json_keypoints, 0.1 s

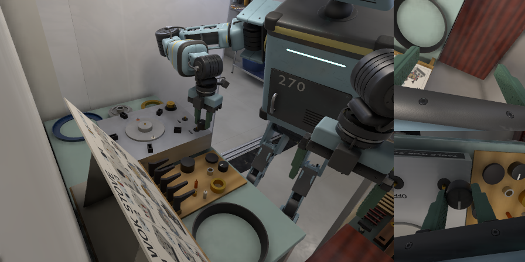R 327 -242 931, 0 1 -100, -4 100 1, 34. L 520 192 1098, 0 0 -100, 0 100 0, 110. Base. Camera 912 192 1426, -64 -50 -59, -66 75 8
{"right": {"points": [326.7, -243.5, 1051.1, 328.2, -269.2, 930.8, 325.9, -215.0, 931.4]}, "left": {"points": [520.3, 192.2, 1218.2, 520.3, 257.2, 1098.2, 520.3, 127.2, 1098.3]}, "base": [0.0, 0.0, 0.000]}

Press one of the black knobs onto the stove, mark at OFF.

{"right": {"points": [314.5, -302.7, 1067.1, 314.7, -312.4, 947.1, 313.8, -291.5, 947.2]}, "left": {"points": [520.2, 192.1, 1218.3, 520.2, 257.2, 1098.3, 520.2, 127.2, 1098.3]}}
